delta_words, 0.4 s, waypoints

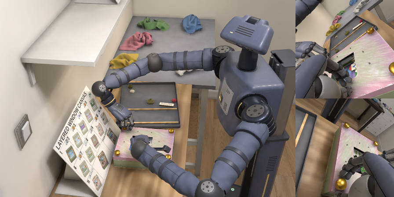R -130 1078 1273, 0 100 0, 92 0 -40, 32, tips 15 23 125, 23 70 126, 7 70 125, -10 40 66, -21 39 59. L -35 1079 1097, -2 96 27, 2 27 -96, 3, tips 15 -39 124, 23 -57 126, 6 -56 126, -10 -40 67, -22 -39 60. Base. Camera 1165, -1 59 81, 100 2 0

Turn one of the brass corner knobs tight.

R left 2 down 2 near 1 tipaway 0 close 13t500507500i500493500m500494500r500500500l500500500 L right 1 down 15 near 2 tipright 1 open 23t499523504i500500500m500500500r500500500l500500500 B500500500
